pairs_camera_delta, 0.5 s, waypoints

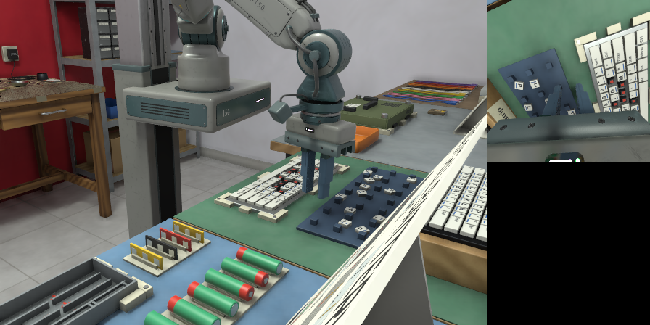R 123 43 706, 0 94 34, -65 -26 71, 24. Base. Camera 324, 1 -94 -33

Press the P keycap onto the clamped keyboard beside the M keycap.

position x=+69 y=+38 z=-64 rotation rx=+0.0 ry=+16.3 rz=+6.1 | base forward=+0 left=+0 turn_left=+0.0
